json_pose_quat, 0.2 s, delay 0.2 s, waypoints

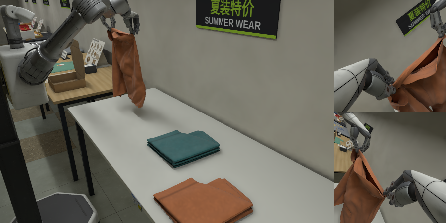R 647 -117 1356, 21 16 -96, 79 56 27, 0, tips 21 60 129, 31 63 138, 5 46 130, -11 49 129. L 646 165 1355, 25 -7 -97, -93 25 -26, 0, tips 17 -42 135, 26 -58 137, 6 -56 135, -11 -51 132. Base. Camera -158 -1598 1587, 52 75 -40, 81 -58 -4
{"right": {"position": [0.647, -0.117, 1.356], "rotation": [0.057, 0.453, 0.881, 0.122], "gripper": 0.000, "thumb": [0.021, 0.060, 0.129], "index": [0.031, 0.063, 0.138], "middle": [0.005, 0.046, 0.130], "ring": [-0.011, 0.049, 0.129]}, "left": {"position": [0.646, 0.165, 1.355], "rotation": [0.078, -0.604, 0.786, -0.106], "gripper": 0.000, "thumb": [0.017, -0.042, 0.135], "index": [0.026, -0.058, 0.137], "middle": [0.006, -0.056, 0.135], "ring": [-0.011, -0.051, 0.132]}, "base": [0.000, 0.000, 0.000]}

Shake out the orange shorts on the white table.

{"right": {"position": [0.648, -0.122, 1.354], "rotation": [0.057, 0.459, 0.879, 0.113], "thumb": [0.022, 0.079, 0.117], "index": [0.019, 0.031, 0.125], "middle": [0.005, 0.045, 0.130], "ring": [-0.012, 0.050, 0.129]}, "left": {"position": [0.647, 0.169, 1.355], "rotation": [0.079, -0.603, 0.787, -0.100], "thumb": [0.022, -0.079, 0.116], "index": [0.019, -0.032, 0.125], "middle": [0.005, -0.045, 0.130], "ring": [-0.011, -0.052, 0.132]}}
